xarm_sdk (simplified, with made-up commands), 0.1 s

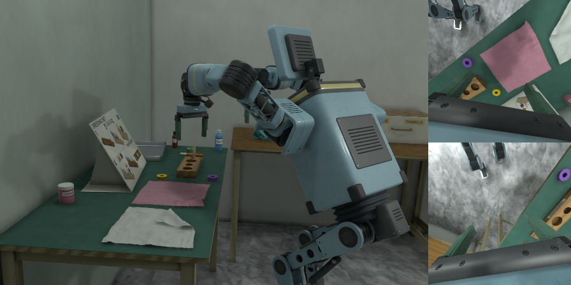R 430 37 1017, 0 0 -100, 0 100 0, 110. L 332 479 1004, 0 0 -100, 0 100 0, 110. Base. Camera -891 1332 1316, 77 -60 -22, -61 -79 3
right.set_servo_cartesian([429.6, 37.2, 1017.4, -180.0, 0.0, -180.0])
right.set_gripper_position(850)
left.set_servo_cartesian([332.5, 478.8, 1004.1, -179.9, 0.1, -179.9])
left.set_gripper_position(850)
base.move(0.0, 0.0, 0.0)

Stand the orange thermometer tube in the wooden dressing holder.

right.set_servo_cartesian([429.5, 37.2, 1017.6, -180.0, 0.0, -180.0])
left.set_servo_cartesian([332.4, 478.9, 1004.2, -179.9, 0.0, -179.9])
base.move(62.6, -2.2, 4.1)
